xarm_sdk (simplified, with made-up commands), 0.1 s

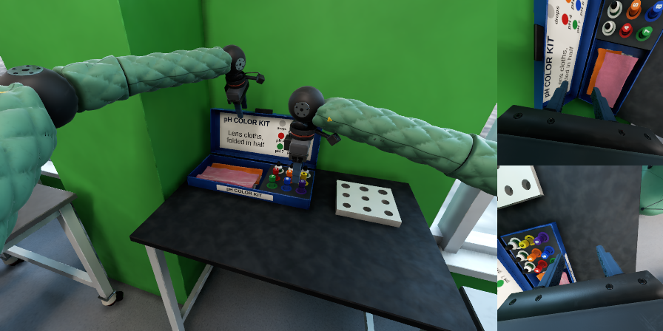R 757 -95 1022, 6 -1 -100, -97 25 -6, 60. L 1046 98 1120, 42 -10 -90, -88 22 -43, 44. Base. Camera 157 6 1387, 86 7 -50, 8 -100 0
right.set_servo_cartesian([757.0, -95.1, 1021.6, -176.3, 0.3, -104.3])
right.set_gripper_position(465)
left.set_servo_cartesian([1045.9, 98.5, 1120.2, -154.6, 0.1, -104.1])
left.set_gripper_position(342)
base.move(0.0, 0.0, 0.0)

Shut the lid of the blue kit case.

right.set_servo_cartesian([719.9, -122.2, 1021.0, -177.2, 0.1, -104.2])
left.set_servo_cartesian([1065.3, 66.8, 1140.3, -151.5, 0.2, -104.1])
base.move(0.0, -0.1, 0.0)
